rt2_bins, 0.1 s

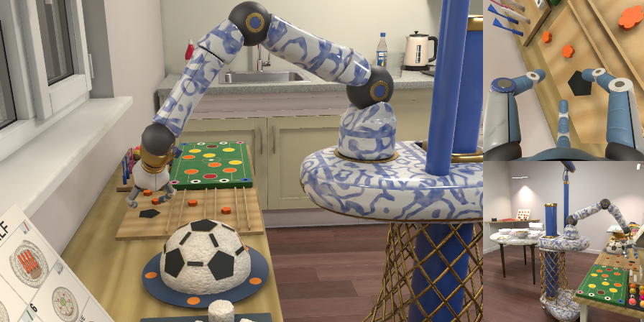R 629 -22 67, 26 -60 -75, -30 69 -66, 66, tips 0 -40 146, 35 21 147, -36 21 147. Base. Camera 405 1156 536, -2 -95 -31, -100 3 -2

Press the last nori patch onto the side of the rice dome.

0 128 128 123 128 128 128 136 128 128 128 128 128 128 128 128 128 128 128 128
